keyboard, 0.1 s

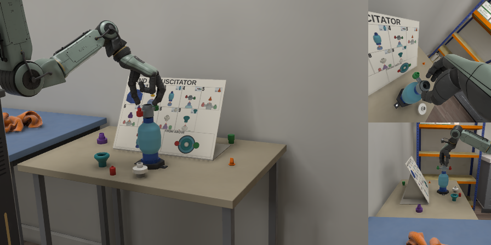R -142 328 1583, 0 100 -1, 99 0 -11, 42, tips 20 25 148, 30 87 150, 8 86 150, -13 48 79. Base. Camera 1328, -1 25 97, 100 4 0

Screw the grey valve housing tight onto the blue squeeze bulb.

> q7
